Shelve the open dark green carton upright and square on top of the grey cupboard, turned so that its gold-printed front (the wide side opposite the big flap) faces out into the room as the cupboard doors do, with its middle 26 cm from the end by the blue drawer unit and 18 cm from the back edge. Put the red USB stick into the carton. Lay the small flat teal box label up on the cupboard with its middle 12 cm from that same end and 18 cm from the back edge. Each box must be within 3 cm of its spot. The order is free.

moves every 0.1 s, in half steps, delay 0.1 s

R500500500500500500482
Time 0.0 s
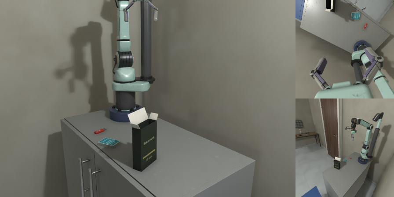C516 R495494468500600500401500514092e474461530

R496514497500494500500
R489534494502486502500
R485546491501482504500
R485546491501482504500
R489540494502484502500
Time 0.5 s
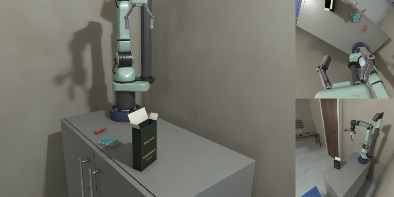C516 R493501467498600500400498505074e474461530

R491538494502486502500
R491538494502486502500
R489538492502486502500
R487542492504484503500
R482564487504476503500
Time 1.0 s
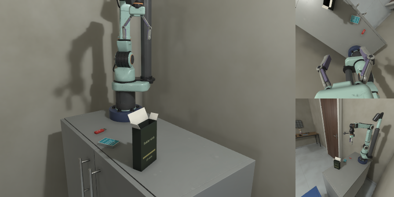C516 R492508465497600501400497495074e476461530

R473594483505464505500
R465616480507456507500
R461622479508452510500
R461624479508450510500
R463624479509450508500
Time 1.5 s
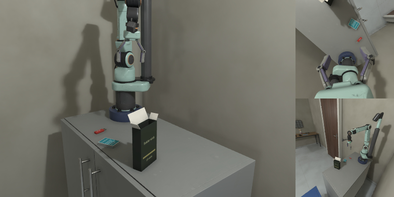C516 R485530461492600505406494467074e474462523

R463626479509450506500e459526409
R463624477511452506500e460534404
R463624477511452506500
R463624479511452506500
R463624479511452506500
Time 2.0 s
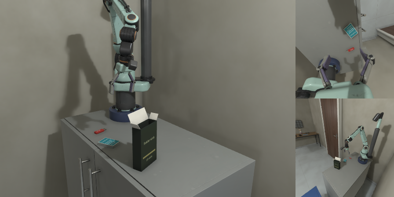C516 R477557456485598508424494435074e465467503

R463624479513452504500
R465624480513454504500
R465622482513458504500
R472602489509470504500
R480576496
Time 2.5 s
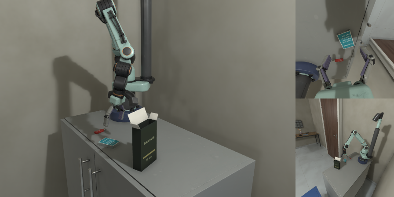C516 R469586452477597512452500412074e463485480

R490542500500494500500
R496520501
hold
hold
hold
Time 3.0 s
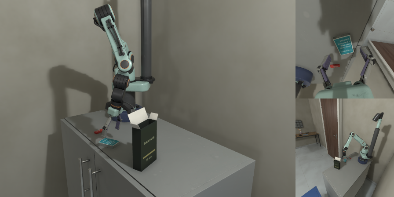C516 R467592452477597512455500411074e462488477

R498512502e491510494
R493524505
R491538506
R489542506
R491538506
R493530505
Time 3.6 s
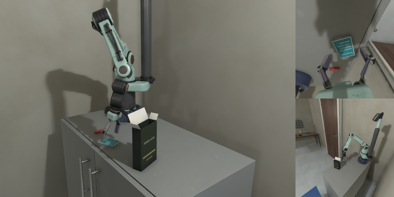C516 R466597453477597512454500411074e460492474

hold
R498508502
hold
hold
hold
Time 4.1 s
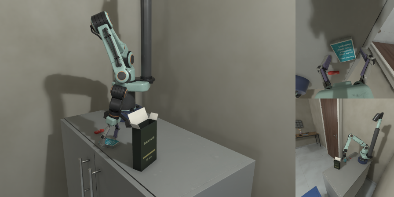C516 R465601453477597512454500411074e460494473

R500500500500500500472
hold
hold
hold
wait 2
R500492500
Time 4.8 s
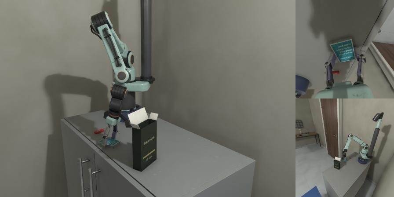C516 R465601453477597512454500411048e460494473

R500478500
R500466498500500500497
R500458500
R500464500
hold
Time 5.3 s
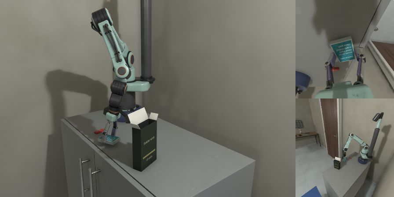C516 R465596453477597512454500411047e460491475

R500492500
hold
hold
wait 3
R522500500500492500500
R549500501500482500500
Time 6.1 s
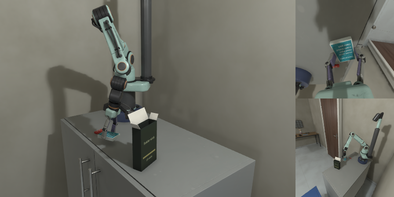C516 R465594453477597512454500411047e460489477

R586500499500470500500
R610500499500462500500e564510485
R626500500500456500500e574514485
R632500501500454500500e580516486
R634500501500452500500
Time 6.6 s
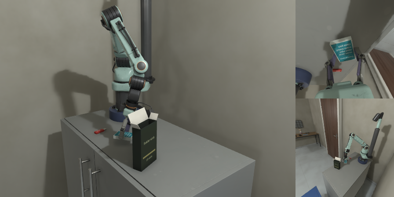C516 R483594453475597506475500403047e471490474

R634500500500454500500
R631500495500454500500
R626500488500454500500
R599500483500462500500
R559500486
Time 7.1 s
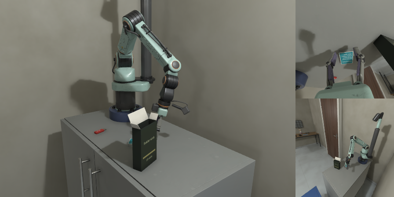C516 R514594452474596497513500401045e494495474

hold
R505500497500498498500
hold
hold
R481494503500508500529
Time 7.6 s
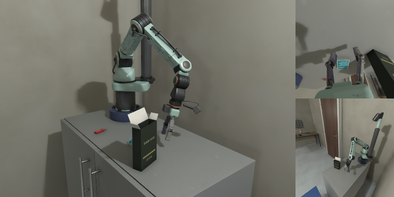C516 R519594451475597495519500402045e496496474

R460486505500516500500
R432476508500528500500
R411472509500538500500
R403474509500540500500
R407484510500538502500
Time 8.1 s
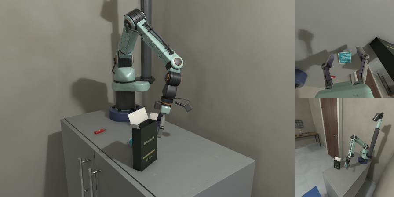C516 R507590452475597499502500400073e485490475

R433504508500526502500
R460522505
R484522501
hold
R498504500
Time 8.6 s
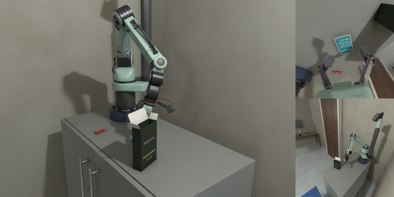C516 R496591453474597503488500401074e480489475

hold
hold
R498512502
R494526501
R489540502
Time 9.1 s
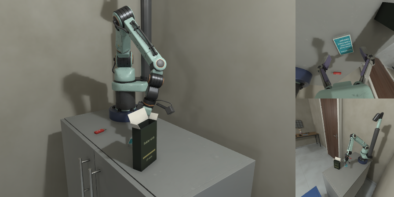C516 R495593453474596503488500401074e480490475

R487544502e492532476
R487540502
R492530501
R496518499
R498508500
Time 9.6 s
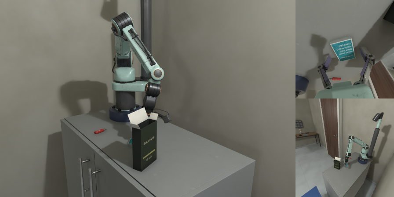C516 R493601454474596503488500401074e479496470

hold
hold
R500500500500500500472
hold
hold
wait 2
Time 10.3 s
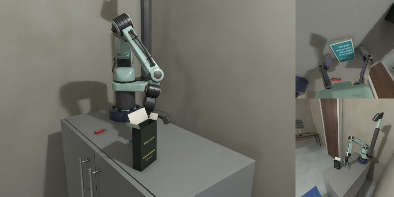C516 R493601454474597503488500401063e479497470

hold
R500498500
R500486500
R500470500
R500460500
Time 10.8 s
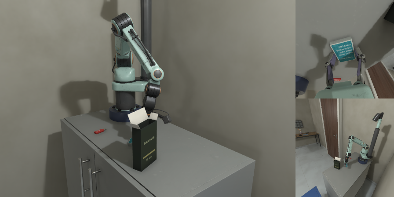C516 R493600453474597503488500401047e479496470

R500460500
R500472500
hold
hold
hold
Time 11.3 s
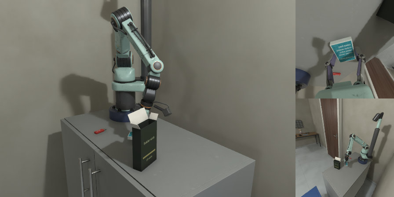C516 R493594453474597503488500401047e478491474

R521500494500494500500
R548500484500488500500
R582500472500478500500
R606500464500472500500
R621500459500466500500
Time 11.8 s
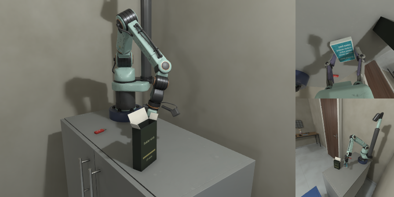C516 R502594450474596501496500400047e483493473

R626500455500464498500
R621500448500464498500
R610500440500466500500
R589500420500468500500
R570500403500470500500
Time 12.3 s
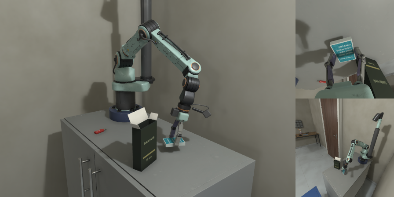C516 R527594439474597495522501402047e502502474

R548504399498472498500
R535510409498476498500
R519524438
R510534467498492500500
R504534489
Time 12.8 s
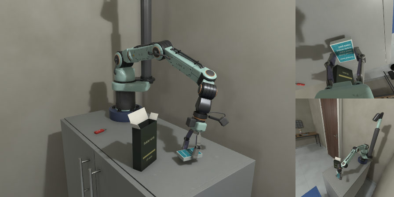C516 R536597421476597491538501408047e515519475

R501528496
R500518498
R500508500500500500520
hold
R500500500
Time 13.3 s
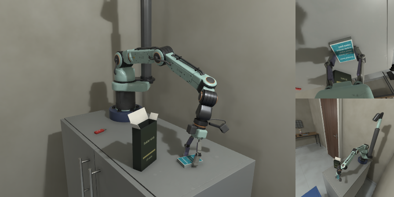C516 R537601421476597490539500408047e516525474

hold
hold
hold
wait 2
R504486503
R505468505
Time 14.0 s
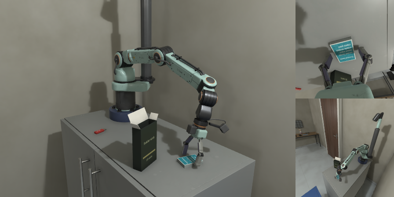C516 R537601421476597490539500408067e516525474

R498448512496492501500e491446505
R486438524493484505500
R461436538486468512500
R440438550483456517489
R422440559478446520500e437368534
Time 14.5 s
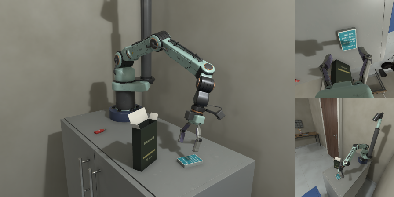C516 R532589426474594479553496415066e510505477

R415442566479442525500e443380545
R412444563479444529500e454400553
R413450556480448531500
R428468528486464524500
R447488499493480515500
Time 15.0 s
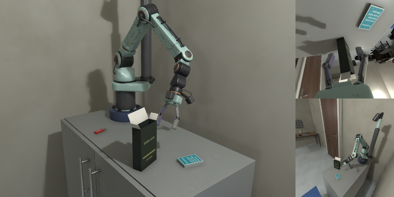C516 R516578438470584455581497441056e502486485

R470500485
hold
hold
hold
R492504488
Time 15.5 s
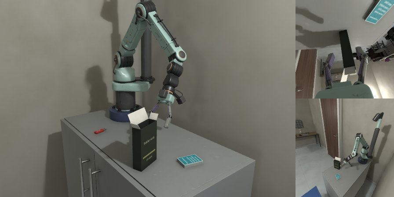C516 R510577436469582452584500446056e499484487

R484510475
R474512461
R473512457
R476512461
R481510470
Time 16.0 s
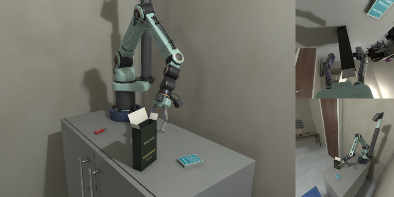C516 R507579430469582452584500446056e498485484

hold
R495502493
hold
hold
hold
R500500500500500500474
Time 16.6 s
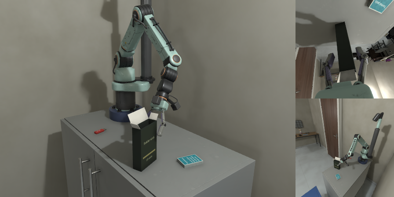C516 R504580427469582452584500446056e497487482

hold
hold
hold
hold
R500500500500500500497
